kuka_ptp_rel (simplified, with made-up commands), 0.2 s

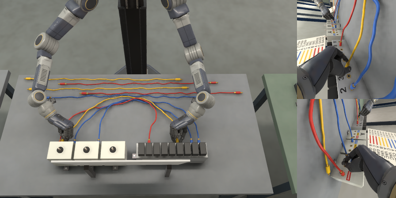R joints 49 60 -70 52 106 -51 -125, 680 -300 56, 72 -2 -70, 5 100 2, 0, tips 12 49 121, 23 44 123, 6 44 68, -10 40 60, -21 39 54. L joints 32 46 -34 56 72 -63 -120, 681 225 51, 71 -3 -70, 0 100 -4, 6, tips 14 -32 124, 17 -62 126, 7 -45 63, -10 -43 57, -22 -42 51. Torso joints 607. Base. Camera 1076 81 1202, -47 1 -88, 1 100 0

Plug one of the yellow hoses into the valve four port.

R: SET_middle({middle_x 0.0, middle_y 0.0, middle_z -0.9})
R: SET_ring({ring_x 0.1, ring_y 0.8, ring_z -1.7})
R: SET_little({little_x -0.1, little_y 1.0, little_z -0.5})
L: GRIP(9.4)
L: SET_thumb({thumb_x 0.3, thumb_y -0.8, thumb_z 0.0})
L: SET_index({index_x -1.0, index_y 0.4, index_z -1.1})
L: SET_middle({middle_x 0.0, middle_y 2.1, middle_z 6.7})
L: SET_ring({ring_x 1.0, ring_y 3.0, ring_z 3.2})
L: SET_little({little_x 0.0, little_y 2.3, little_z 4.5})
